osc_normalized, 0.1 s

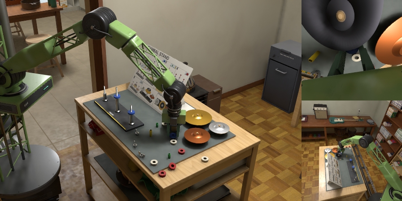R 1018 -81 784, 0 0 -100, 98 19 0, 35. Base. Camera 1316 -1473 1805, -25 83 -50, 96 29 0

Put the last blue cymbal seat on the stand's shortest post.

[-0.056, 0.027, 0.124, 0.000, 0.000, 0.000, 0.52, 0.000, 0.000, 0.000]
